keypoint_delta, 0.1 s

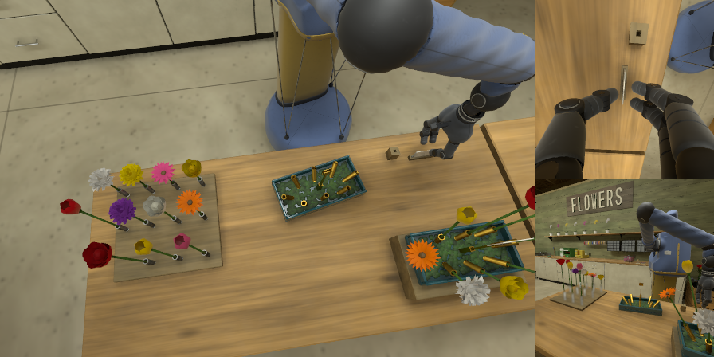R 526 843 426, 0 100 0, -15 0 99, 20, tips 0 -22 177, 15 20 178, -15 21 178. Base. Camera 1711, -1 94 35, 100 1 0

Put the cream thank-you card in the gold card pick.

R502522498499501505500501496t500500500i500499500m500499500 B500500500
